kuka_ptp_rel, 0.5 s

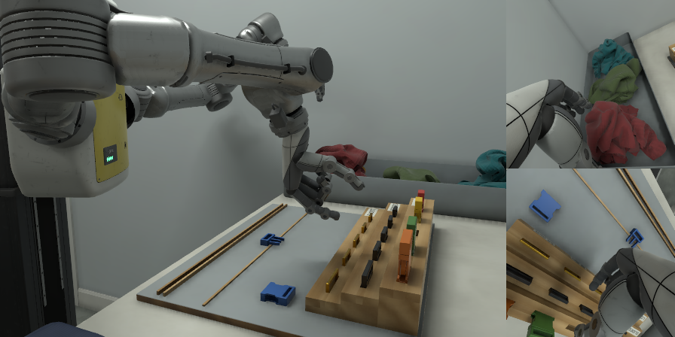R joints 79 82 -73 110 -92 62 69, 620 -298 140, 85 -10 -51, -43 41 -80, 36, tips 13 15 134, 16 87 135, 7 47 80, -11 44 71. L joints 61 73 -22 124 75 -100 56, 591 325 294, 0 0 -100, -100 0 0, 104, tips 9 10 133, 25 -112 135, 6 -113 135, -11 -113 131. Torso joints 591. Base. Camera 490 -987 329, -3 98 -19, 100 3 0

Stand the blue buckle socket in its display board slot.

R: PTP_REL {A1 -22.04, A2 19.59, A3 0.57, A4 9.65, A5 21.17, A6 -37.48, A7 2.61}
R: GRIP(36.2)
L: PTP_REL {A1 0.00, A2 -0.11, A3 -0.13, A4 -0.20, A5 -0.12, A6 0.06, A7 -0.12}
